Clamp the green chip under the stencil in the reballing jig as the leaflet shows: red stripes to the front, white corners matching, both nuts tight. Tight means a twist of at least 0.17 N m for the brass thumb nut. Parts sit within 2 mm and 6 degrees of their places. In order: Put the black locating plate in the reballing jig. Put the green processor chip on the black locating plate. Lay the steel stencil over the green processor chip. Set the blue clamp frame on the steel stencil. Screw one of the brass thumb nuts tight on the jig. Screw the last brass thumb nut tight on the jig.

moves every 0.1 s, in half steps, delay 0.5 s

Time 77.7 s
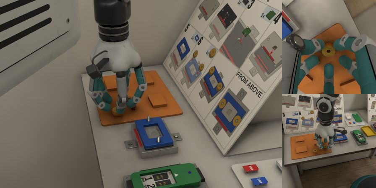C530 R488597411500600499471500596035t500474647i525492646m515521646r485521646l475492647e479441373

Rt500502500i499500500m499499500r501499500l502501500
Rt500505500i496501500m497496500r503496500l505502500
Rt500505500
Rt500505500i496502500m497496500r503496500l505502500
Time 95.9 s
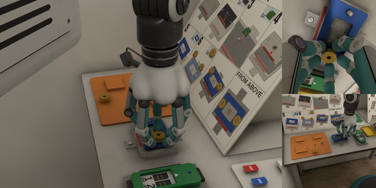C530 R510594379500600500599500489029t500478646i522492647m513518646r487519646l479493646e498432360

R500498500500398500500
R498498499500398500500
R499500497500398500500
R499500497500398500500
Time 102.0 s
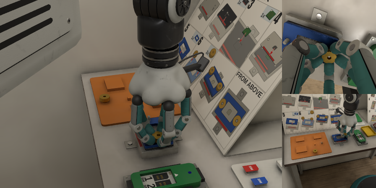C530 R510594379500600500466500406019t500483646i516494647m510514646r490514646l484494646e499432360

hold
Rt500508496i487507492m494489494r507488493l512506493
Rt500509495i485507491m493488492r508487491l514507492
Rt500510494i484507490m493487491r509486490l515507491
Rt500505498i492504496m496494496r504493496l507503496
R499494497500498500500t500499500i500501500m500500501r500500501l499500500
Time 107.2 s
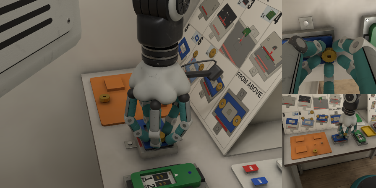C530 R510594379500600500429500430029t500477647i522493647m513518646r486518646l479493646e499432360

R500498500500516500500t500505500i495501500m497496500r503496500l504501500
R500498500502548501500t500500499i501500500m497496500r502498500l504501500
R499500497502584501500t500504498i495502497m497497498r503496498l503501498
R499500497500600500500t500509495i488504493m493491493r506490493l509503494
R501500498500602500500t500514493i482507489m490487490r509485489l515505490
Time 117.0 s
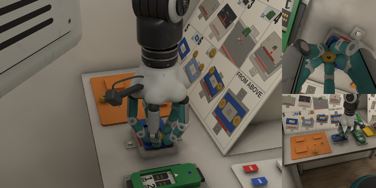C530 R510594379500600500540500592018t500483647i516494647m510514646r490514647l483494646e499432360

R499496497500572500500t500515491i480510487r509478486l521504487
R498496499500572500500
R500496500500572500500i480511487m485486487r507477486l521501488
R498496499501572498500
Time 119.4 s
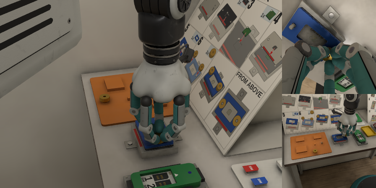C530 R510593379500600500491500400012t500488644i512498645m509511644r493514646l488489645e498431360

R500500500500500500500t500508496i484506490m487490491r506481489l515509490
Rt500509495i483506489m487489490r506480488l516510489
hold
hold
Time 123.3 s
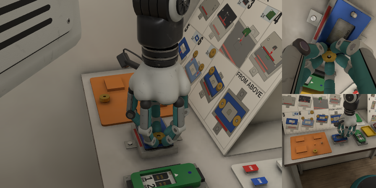C530 R510594379500600500594500466020t500482647i517492647m512514647r491516647l483496647e499432360

R499496497502522501500i482517486m479488486r503474486l528493484
R499496497500522500500m477489486l528492484
R499496497500522500500i482519485m476490486l528491484
R499498497500494500500m475491486r504475485l528490484
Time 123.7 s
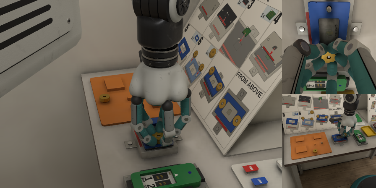C530 R510594379500600500572500431018t500484646i513491646m514510646r495517646l483501646e498432361

Ri483520485m474491486r504474485l529489484
hold
Ri483520485m474492486l529489483
Ri483518486l526503483
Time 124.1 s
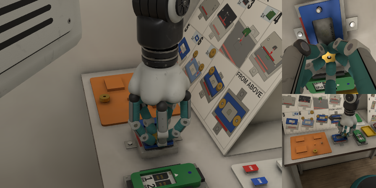C530 R510594379500600500560500420018t500484646i514491646m515509646r493516646l483500646e499432360

Ri487513490m479489486r508473483l515520487
Rt500515491i489504494m482489487r511474483
Ri492499497m487486489
Ri492497497m489486489l515520487
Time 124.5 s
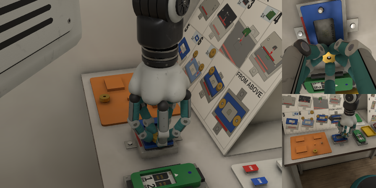C530 R510594380500600501566500425018t500485646i513496645m511511646r489517647l491485644e498432360

Ri492496496m490485489r512474482
R498500499500500500500t499513492i493495497m495488492r512475483l513520488
hold
Rt500512493i493495498m496488494l513521488
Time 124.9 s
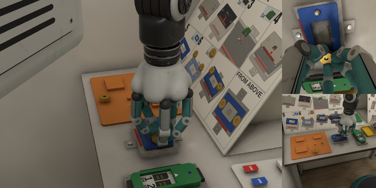C530 R511594380501600501565500424018t500486645i510505642m502515644r486516647l492485644e499432360

Rm497488494l514522487
R500498500500500500500i486499491m497482490r517480485l514518489
R498500499t500510493i486500490m497481489l514518488
Rt500509494i487501491m497483490r516481486l513518488
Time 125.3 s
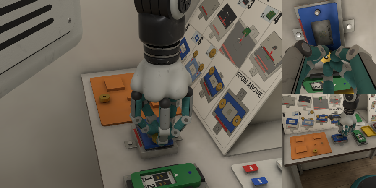C530 R511593380501600501565501424016t500487645i509503642m500514643r486516647l492485644e498431360

Rt500505496i493499495m500488494r512486491l508516492
Rt500502498i497498498m502492497r509490494l504512496
Rt500499499i500497499m503495498r507493495l501511497
R498502499t500492501i508495502m506503501r502499498l493508500
Rt500487503i515493504m510509503r497505501l486505503
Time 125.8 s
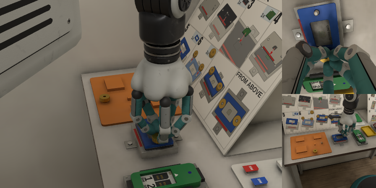C530 R511593380501600501565500424013t500489644i508501643m501513643r487515646l490485645e498431360

Rt500487503i515494504m511509503r496506501l485504503
Rr496506501l488502502
Rr497504501l493503501
Rr499501500l498502500
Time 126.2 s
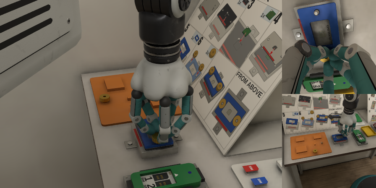C530 R511593380501600501565500424013t500488643i509499642m503512643r488515646l489485644e498431360

Rl501501500
Rr501499500l502500500
hold
hold
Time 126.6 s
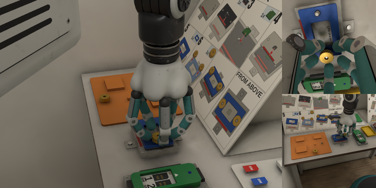C530 R511593380501600501565500424035t500475646i524493646m514520646r485521646l473491647e498431360

R494504490499500502500t500501500i499500500m499499500r501498500l503500500
R488510484495500504500t500502499i496501498m498497498r503496498l505501498
R490510485t500500501i499500500m500499500r501499500l502500499
R494506490t500501500i498500499m499498499r501498499l503501499
Rt500504498i494502497m496494497r504494497l507502497
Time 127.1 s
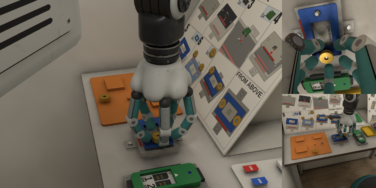C530 R511593380501600501565500424036t500474646i525492646m515521646r485521647l474492647e498431360

Rt500506497i491503496m495493496r505492496l509503496
Rr504494497
hold
Ri492503497m497495498r502498499l502501499
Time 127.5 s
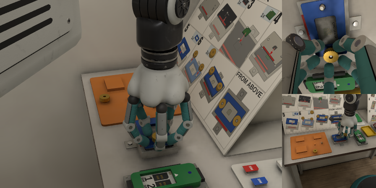C530 R509595378499600499565500424032t500475646i523493646m514519646r486519646l477493646e499433361

Rt500506497i486505493m493489494r506493495l508502496
R496498495500502500500t500508496i482506490m491487492r507491493l511503494
R496498495500506500500m491487491
R498498496500512500500
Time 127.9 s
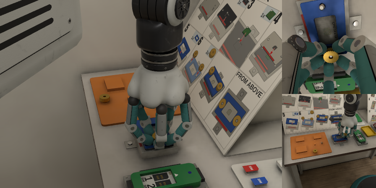C530 R509595378499600500565500424021t500480644i521493645m511516644r491512643l485495642e499433361

R498498496500528500500i482507490m492486492
R498498496499544502500r506492495
R498498496497552501500i482508490
R498498496498552499500i483510490l509501495
R498498495500552500500t500508496i484512490m490489491r503491494l509499495
R500498496500554500500i485514490m488490491r501490495l509497496
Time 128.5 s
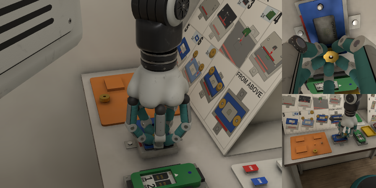C530 R509595378499600500559500419018t500482643i521492645m510516644r492511642l487496642e499433361

R500498496500554500500
R498498495499550502500i487516491m488493493r500489495l511494495
R498498495497532501500i487517491m487493493l512492495
Ri485512490m490494494r500490495l512491495
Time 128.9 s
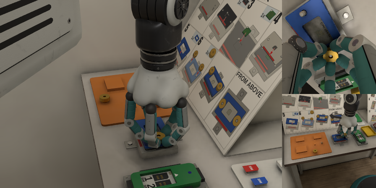C530 R509595378499600500526500403018t500481643i519489645m513513644r494513642l487499641e499433361

R500498496500504500500t500511494m493493495l512490495
R500498496
Rm494492495r502493496l512497494
R501498498500500500500l511500493
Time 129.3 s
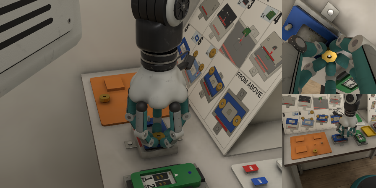C530 R509595378499600500490500400017t500479645i520493645m510513643r493511642l486500642e499433361

hold
hold
Ri483509490m494491494r502492496l511501494
R501498498500500500500
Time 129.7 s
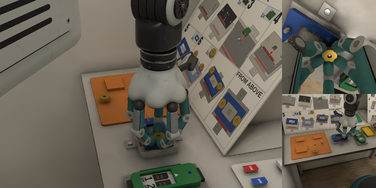C530 R509595378499600500489500401017t500479644i521493645m509514643r491510642l486493643e499433361

hold
hold
hold
Ri484508490m496491495l511501494
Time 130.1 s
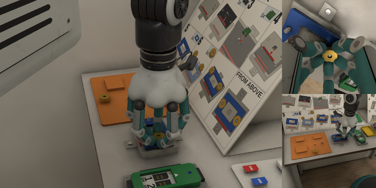C530 R509595378499600500490500401017t500480644i521493645m509514643r491510642l486493642e499433361

R500498496500506500500t500505498i492504496m498496498r501496498l505501497
R499498493501508498500t500499500i500500501m499500500r500500501l500499500
Ri501500500m500501500r500501500l500499500
R500498496r499501500l499499500
R500490496t500501499
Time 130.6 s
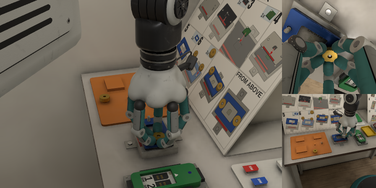C530 R509595378499600499490499400017t500480644i520493645m509514643r491510642l486494643e499433361

R500482496
R500472500
R494466506500498500500t500502499i499501499
R483472527500486500500t500499500i501500500m503503501r497505501l496500501
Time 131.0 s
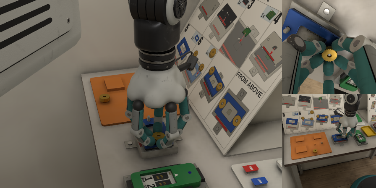C530 R509595378500600500487500401020t500477645i522491646m510515644r491511642l485493643e498433361

R470482550500468500500t500498502i502500501m504505502r496507503l494499503
R462490563500442500500t500497502m504505502r496507503l493499503
R458496566501422503500t500497502m503504502r497505503l494499502
R456498565501412503500i501499501r498503502
